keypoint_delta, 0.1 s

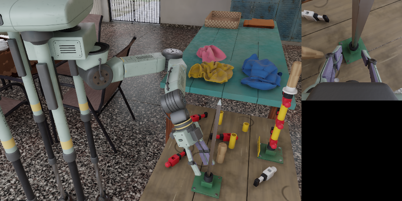R 169 631 599, 40 83 -39, -70 0 -72, 55. Base. Camera 697, -1 52 85, 100 2 0

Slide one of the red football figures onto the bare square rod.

R494483536483508507514508525 B500500500
